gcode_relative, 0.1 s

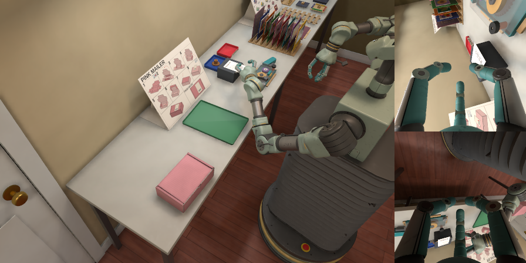R 313 -260 174, 6 37 -93, 16 91 37, 22, tips 0 -19 147, 16 10 147, -16 9 147. L 648 -131 152, 67 -71 -21, -35 -6 -93, 42, tips 0 29 147, 25 -14 147, -25 -15 146. Base. Camera -26 1021 1105, 44 -49 -75, -75 -66 0

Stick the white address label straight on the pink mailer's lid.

T1 G91 G1 X0.0 Y-0.4 Z-0.1 A0.0 B0.0 C0.0 S21.4
T2 G91 G1 X4.5 Y-6.5 Z-13.1 A0.1 B-0.1 C0.5 S41.5
